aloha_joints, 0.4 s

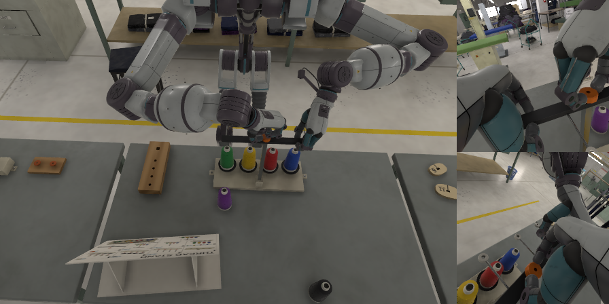R joints 87 28 -59 106 100 -82 -39, 575 73 1081, -4 6 -100, -37 93 7, 12, tips 26 35 133, 26 79 136, 9 56 79. L joints 71 71 -54 140 45 -64 77, 575 178 1064, 13 -35 -93, -99 -2 -13, 9, tips 24 -36 133, 26 -76 136, 9 -55 90. Torso joints 491. Base. Camera 1183 -31 1850, -58 -2 -81, -5 100 0
[1.237, 1.231, -0.934, 2.441, 0.778, -1.109, 1.347, 0.07, 0.024, -0.036, 0.133, 0.026, -0.076, 0.136, 0.009, -0.055, 0.090, 1.515, 0.484, -1.026, 1.843, 1.745, -1.438, -0.683, 0.10, 0.026, 0.035, 0.133, 0.026, 0.079, 0.136, 0.009, 0.056, 0.079, 0.491, 0.000, 0.000, 0.000]

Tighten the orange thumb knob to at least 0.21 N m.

[1.236, 1.231, -0.935, 2.441, 0.776, -1.108, 1.348, 0.14, 0.024, -0.030, 0.133, 0.025, -0.083, 0.136, 0.009, -0.055, 0.089, 1.514, 0.485, -1.025, 1.843, 1.746, -1.437, -0.684, 0.17, 0.026, 0.028, 0.133, 0.025, 0.087, 0.135, 0.009, 0.055, 0.079, 0.491, 0.000, 0.000, 0.000]
